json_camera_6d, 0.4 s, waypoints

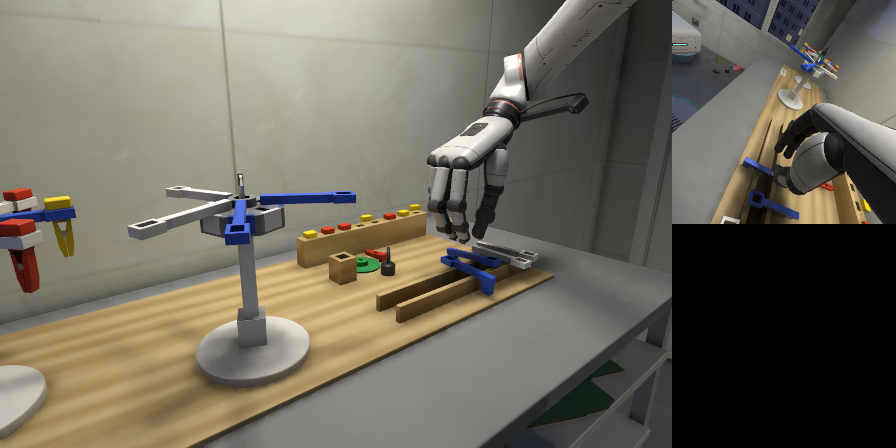R 225 9 710, -1 98 18, -89 8 -46, 22, tips 22 45 176, 33 89 178, 9 89 178, -14 57 94, -30 56 84. Base. Camera 329, -2 -96 -29
{"arm": {"position": [0.225, 0.009, 0.710], "rotation": [0.463, 0.166, -0.871, -0.886, 0.078, -0.457], "gripper": 0.022, "thumb": [0.022, 0.045, 0.176], "index": [0.033, 0.089, 0.178], "middle": [0.009, 0.089, 0.178], "ring": [-0.014, 0.057, 0.094], "little": [-0.030, 0.056, 0.084]}, "base": [0.000, 0.000, 0.000]}

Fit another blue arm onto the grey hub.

{"arm": {"position": [0.229, 0.064, 0.727], "rotation": [0.466, 0.103, -0.879, -0.884, 0.085, -0.459], "gripper": 0.023, "thumb": [0.022, 0.045, 0.176], "index": [0.034, 0.089, 0.178], "middle": [0.009, 0.089, 0.178], "ring": [-0.014, 0.057, 0.093], "little": [-0.030, 0.056, 0.084]}, "base": [0.000, 0.000, 0.000]}
